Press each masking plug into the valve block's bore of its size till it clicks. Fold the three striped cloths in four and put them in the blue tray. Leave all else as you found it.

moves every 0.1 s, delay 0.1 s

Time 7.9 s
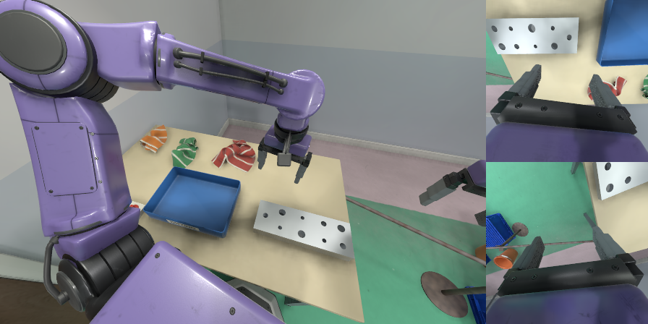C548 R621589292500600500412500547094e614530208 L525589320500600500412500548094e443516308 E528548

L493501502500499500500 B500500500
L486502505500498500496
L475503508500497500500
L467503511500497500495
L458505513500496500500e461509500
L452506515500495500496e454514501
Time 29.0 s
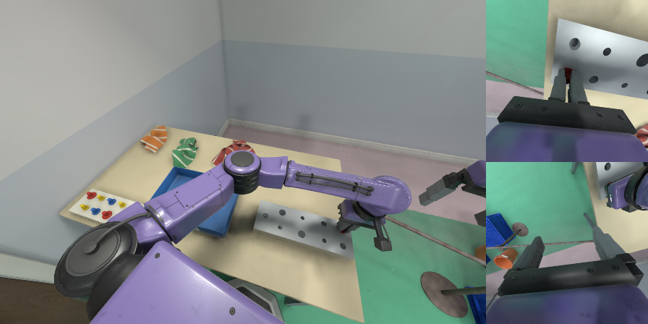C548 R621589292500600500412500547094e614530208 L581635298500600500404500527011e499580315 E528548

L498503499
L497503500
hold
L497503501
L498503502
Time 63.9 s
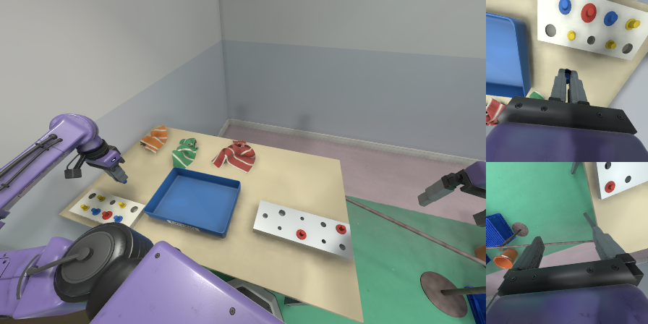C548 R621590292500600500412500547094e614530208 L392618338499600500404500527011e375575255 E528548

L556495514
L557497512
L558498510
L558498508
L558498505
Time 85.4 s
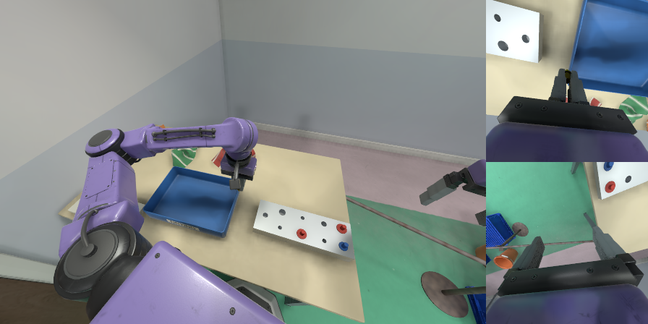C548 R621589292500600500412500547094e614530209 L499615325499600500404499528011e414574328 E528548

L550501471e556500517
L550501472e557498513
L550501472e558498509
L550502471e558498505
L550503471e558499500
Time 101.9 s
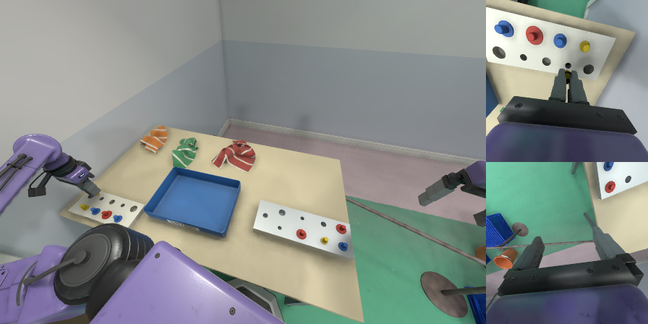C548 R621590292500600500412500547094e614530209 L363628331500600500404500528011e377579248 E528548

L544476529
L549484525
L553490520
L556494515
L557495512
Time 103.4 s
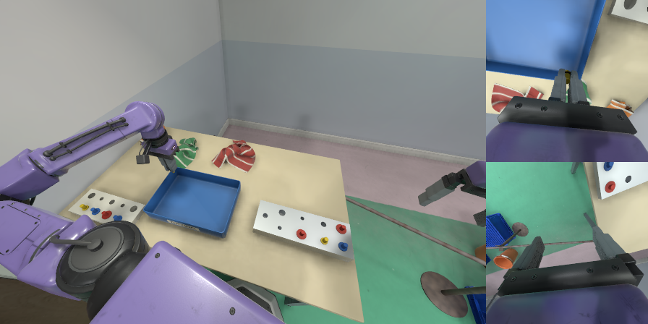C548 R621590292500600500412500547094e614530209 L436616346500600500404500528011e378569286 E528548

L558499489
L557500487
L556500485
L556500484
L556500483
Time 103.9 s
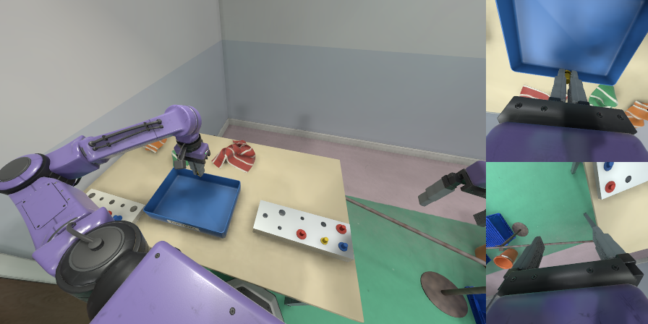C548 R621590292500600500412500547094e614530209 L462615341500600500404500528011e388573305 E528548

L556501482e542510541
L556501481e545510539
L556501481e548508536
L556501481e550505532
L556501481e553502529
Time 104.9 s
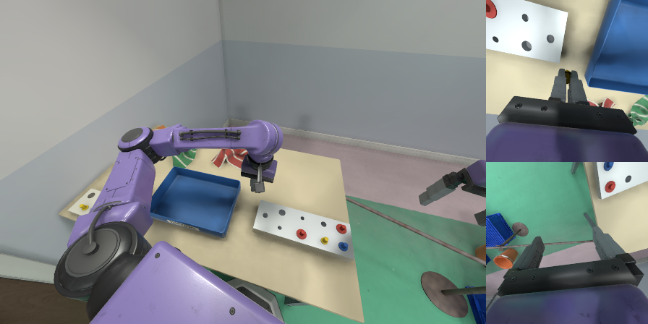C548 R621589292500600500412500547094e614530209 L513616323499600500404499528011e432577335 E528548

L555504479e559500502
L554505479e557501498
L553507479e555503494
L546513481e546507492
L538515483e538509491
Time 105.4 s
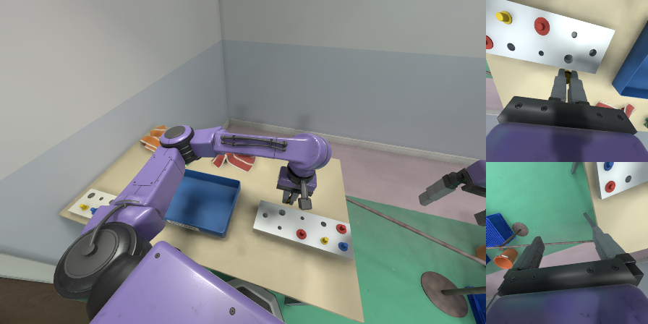C548 R621589292500600500412500547094e614530209 L538618314499600500404499528011e458577336 E528548

L528514487e527510492
L520512491e520510493
L511507496
L505503499500500500500
hold
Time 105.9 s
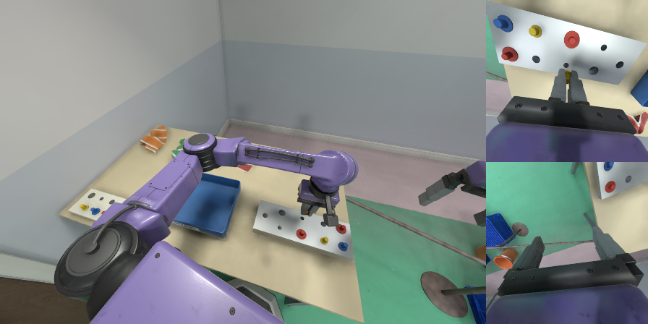C548 R621590292500600500412500547094e614530209 L551624308500600500404500528011e471581332 E528548

hold
hold
L499501500
L499504500
L499506499
L499507499
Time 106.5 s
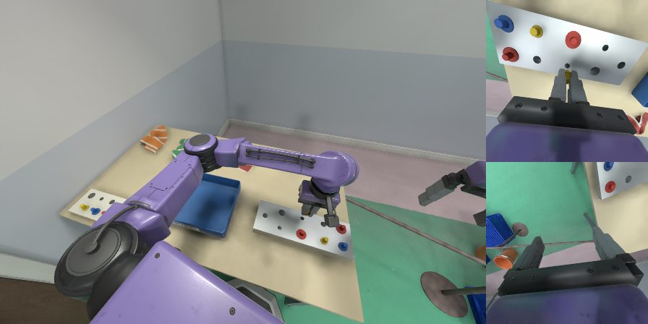C548 R621590292500600500412500547094e614530209 L551625308500600500404500528011e472581332 E528548

L499506499500501499500
L499506499
L500506500
L500507500
L500507500
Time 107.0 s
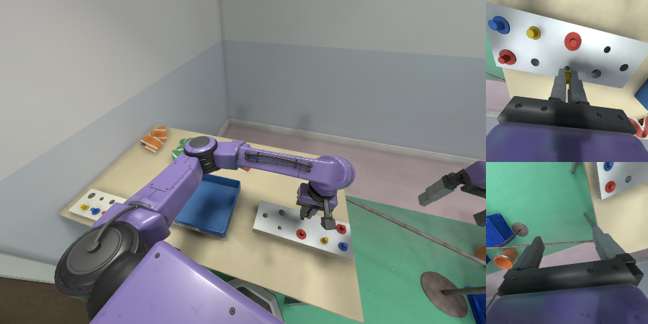C548 R621590292500600500412500547094e614530209 L551628307501600500404501529011e471583332 E528548

L500506500
L500505500e501505499
L500505500e501505499
L500504500e501505499
L500504500e501504499
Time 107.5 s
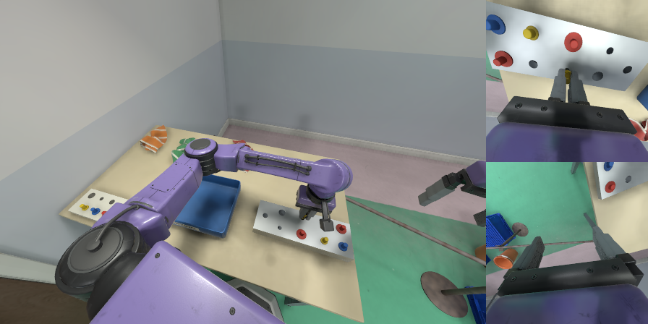C548 R621590292500600500412500547094e614530209 L551631307500600500404500528011e471585332 E528548

L500504500e501504499
L499504500
L499504500
L500504500
L500504500
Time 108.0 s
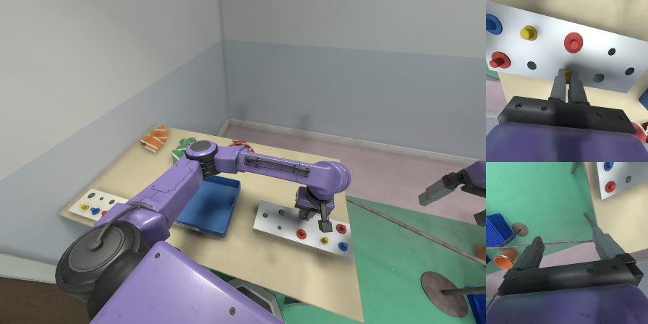C548 R621590292500600500412500547094e614530209 L551632307501600500404501528011e470586332 E528548

L500504500
L500503500
hold
hold
hold
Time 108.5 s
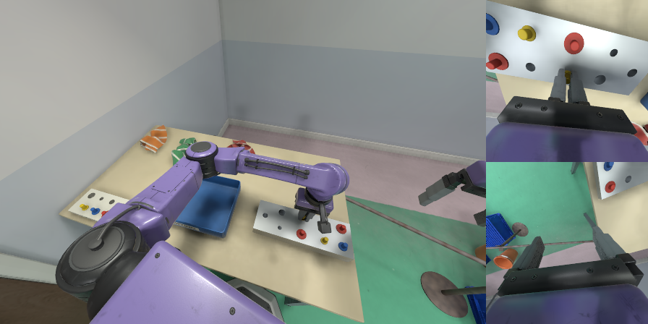C548 R621590292500600500412500547094e614530209 L551634307501600500404501528011e470587331 E528548

L500501500
L500502500
L500503500
L499503500
L499503500
L499503500
L500505500
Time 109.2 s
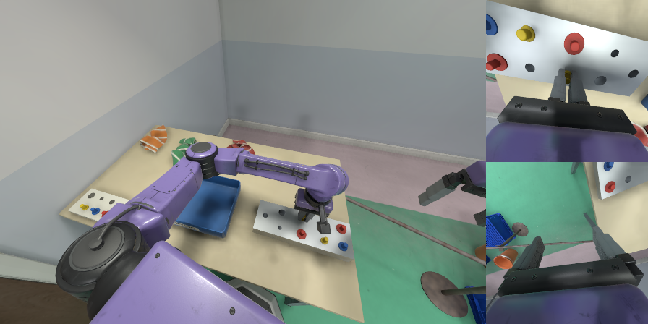C548 R621590292500600500412500547094e614530209 L551635307501600500404501529011e470588331 E528548

L500506500
L500507500500500501500
L500508500
L500509500
L500510500
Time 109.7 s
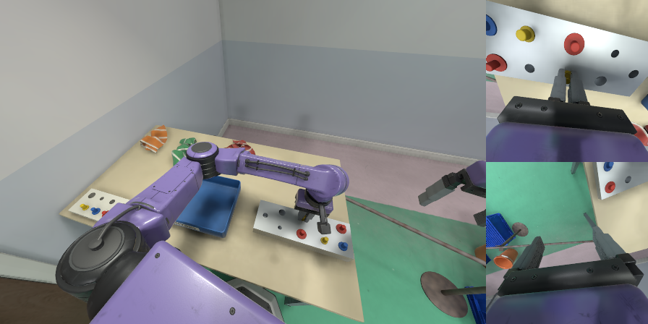C548 R621590292500600500412500547094e614530209 L551635308500600500404500529011e471587332 E528548

L499511500
L499512500e499510498
L499514500
L500515500
L500516500
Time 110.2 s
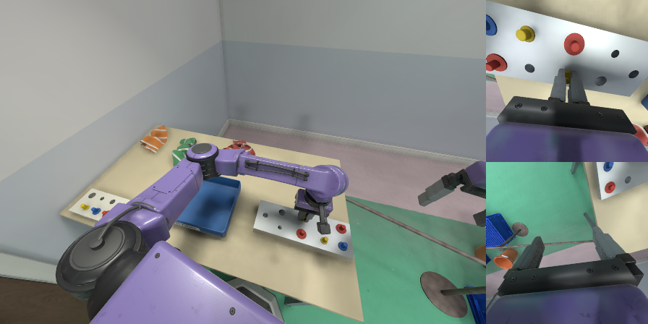C548 R621590292500600500412500547094e614530209 L551635308501600501404500528011e471588332 E528548

L500517500
L501501501
L500501501
hold
hold
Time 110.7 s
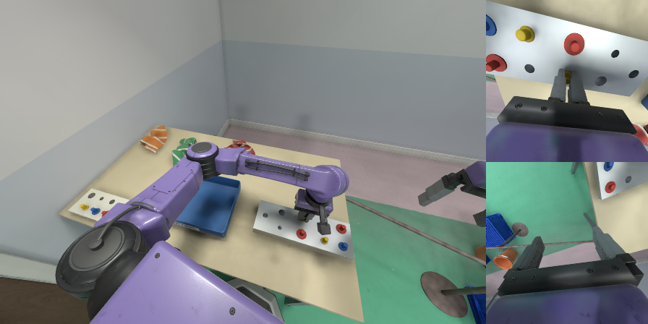C548 R621590292500600500412500547094e614530209 L551635307500600500404500529011e471587331 E528548

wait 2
L500500500
L500499500
hold
L500498500
hold
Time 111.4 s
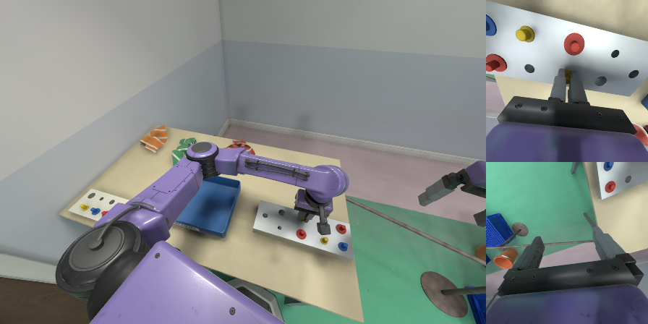C548 R621590292500600500412500547094e614530209 L551635307500600500404500529011e471587331 E528548

hold
hold
hold
hold
L500500500500500500500
hold
hold
hold
L500500500500500500515
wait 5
L499497500
L499489500500499500500
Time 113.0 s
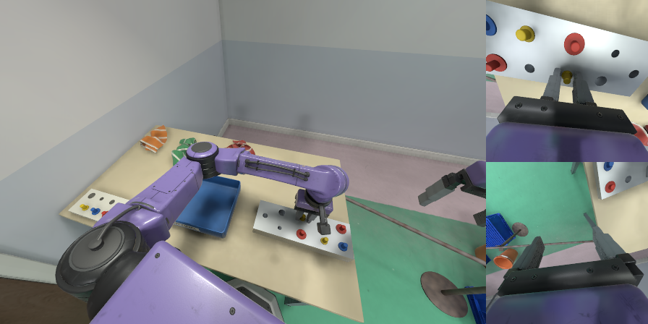C548 R621590292500600500412500547094e614530209 L551635307500600500404500529026e471587331 E528548

L498479501
L496470502e499482503
L489466506e489480506
L476466513499499500500e478480508
L463470519e461481511
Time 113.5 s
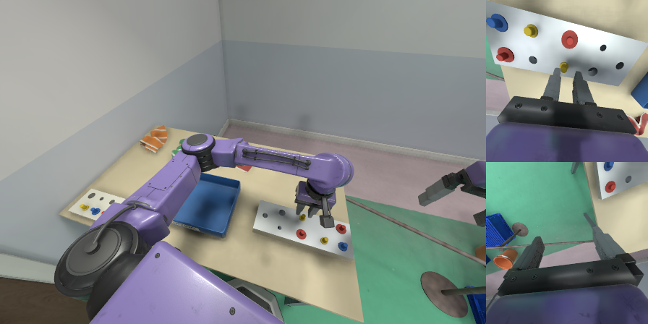C548 R621590292500600500412500547094e614530209 L548624309500600500404500528026e469581333 E528548

L452480522e451489510
L446491522e445498507
L445496522e443502503
R500500500 L444499522e441501499
Re500500500 L444499521e442501494
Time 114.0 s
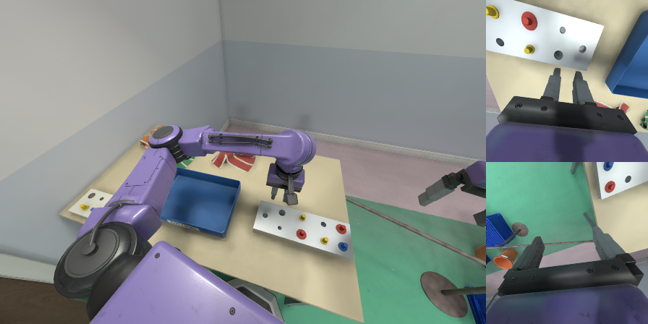C548 R621590292500600500412500547094e614530208 L527617318501600500404501527026e448577336 E528548

L443500521e440501490
Re501497500 L444499520e442500485
L443500520e442501480
L444499520e445499477
L443501519e447498472
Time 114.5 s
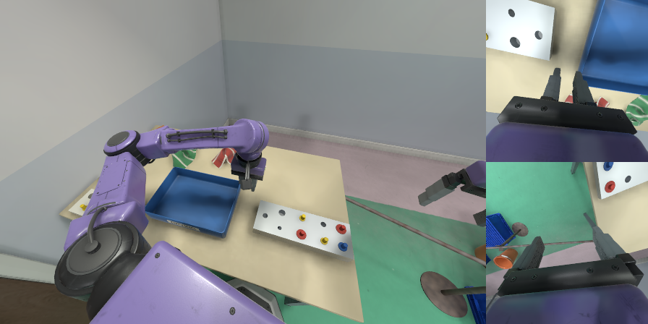C548 R621590292500600500412500547094e614531208 L501617328501600500404501527026e421578331 E528548

L443501519e448498468
L443499519
L442501518
L442501517500500501497
L443500517
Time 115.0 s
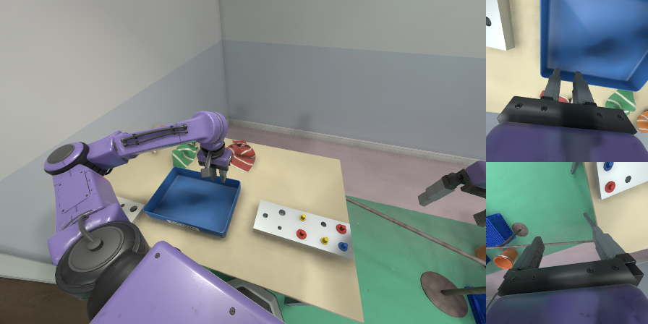C548 R621590292500600500412500547094e614530209 L476617336501600500404501527026e397575316 E528548

L443500517
L443500515
L442500513
L442500509e480488456
L441500506
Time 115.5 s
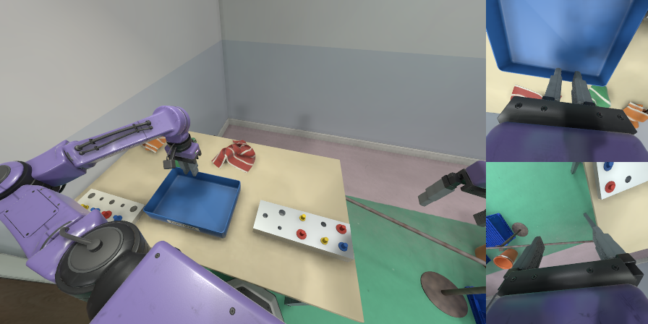C548 R621590292500600500412500547094e614530209 L450617343501600500404501527023e382571297 E528548

L441500502
L441501499
L441501497
L441501495
L442501493
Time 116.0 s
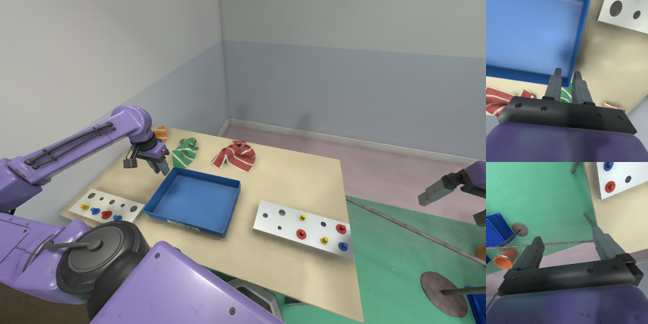C548 R621590292500600500412500547094e614530209 L423617344500600500404501527023e376567276 E528548

L442501491
L442502489
L442501488
L443502486
L443502484
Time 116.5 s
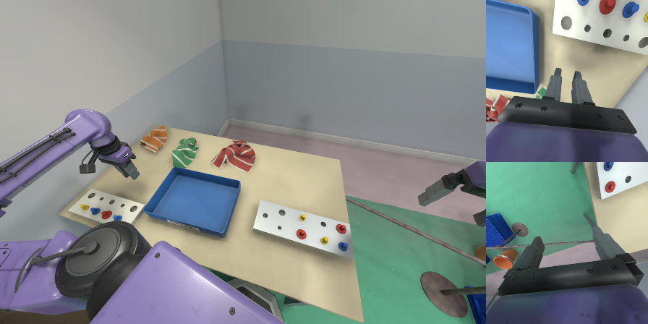C548 R621590292500600500412500547094e614530209 L396618339501600500404501527023e375568260 E528548

L444503483
L444504482e503511478
L445506480e503514481
L448511478e505516481
L453520475e505518481
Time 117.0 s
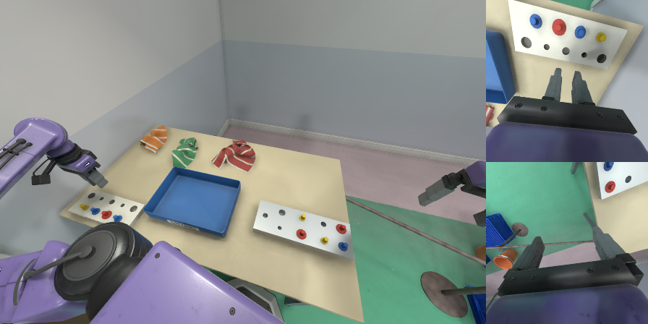C548 R621590292500600500412500547094e614530209 L370619331501600500404501527023e376572249 E528548

L459527474e506520481
L466529476e506521484
L473525480
L481520485
L487513489
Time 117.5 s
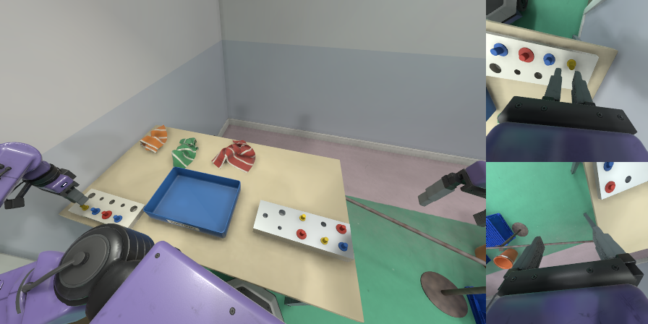C548 R621590292500600500412500547094e614530209 L354631321500600500404501527023e379581241 E528548

L493507494
hold
hold
hold
L501505502501501500500
L501511503
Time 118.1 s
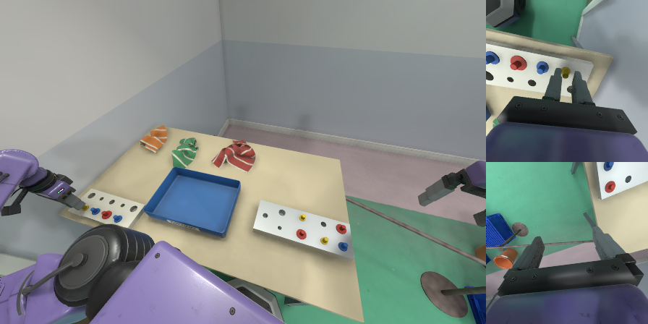C548 R621590292500600500412500547094e614530209 L351634319500600500404500527023e379583240 E528548

L501514502
L500513501
L501510500
L500507500e501507501
hold
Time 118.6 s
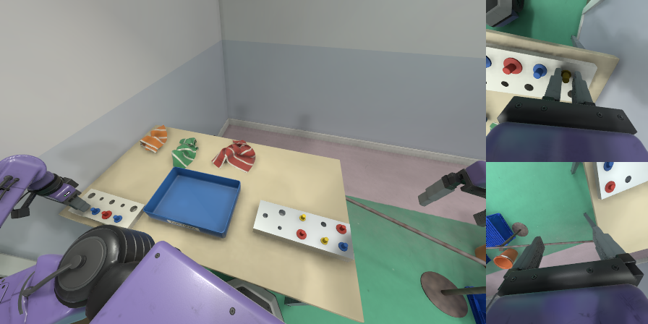C548 R621590292500600500412500547094e614530209 L352639319500600500404500528023e380586240 E528548

hold
hold
L500500500500500500477
hold
hold
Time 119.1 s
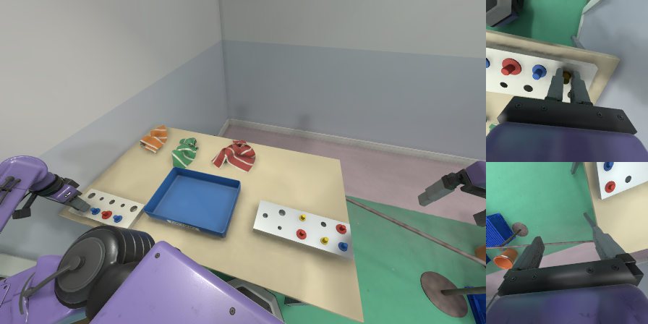C548 R621590292500600500412500547094e614530209 L351640319500600500404500528011e380587240 E528548

hold
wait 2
L500493500
L501485500
L501473501
L504466503
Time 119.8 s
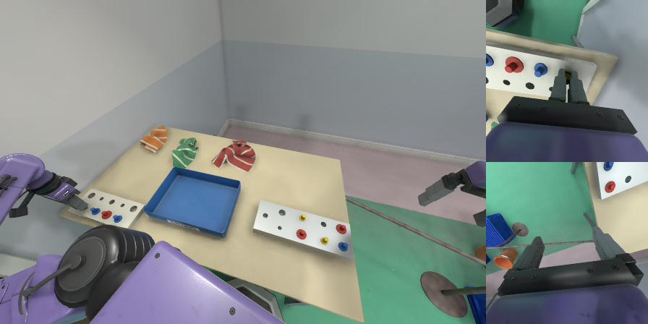C548 R621590292500600500412500547094e614530209 L352636319500600500404500528011e380586240 E528548

L514462510e495478507
L526464519e494478513
Re500500499 L536469526e494480517
L542476528e493481519
L547484526e495485520
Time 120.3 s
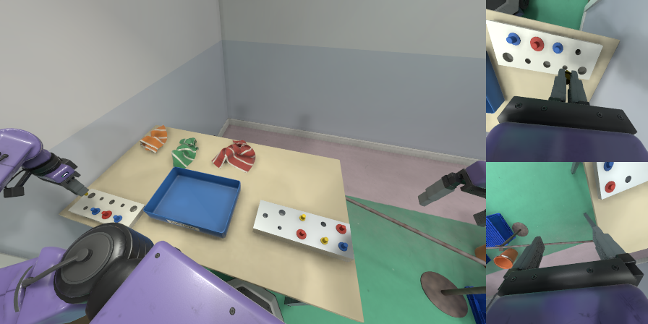C548 R621590292500600500412500547094e614530209 L361621326500600500404500528011e377576243 E528548

L551489524
L553493521
L554496518
L555497516
L556498515
